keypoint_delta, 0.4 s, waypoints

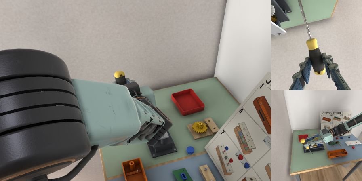R -78 479 602, -30 31 90, -95 1 -32, 32. Base. Camera 652, -5 64 77, 100 7 0

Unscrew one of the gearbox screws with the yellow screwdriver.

R513537466488432508502431513
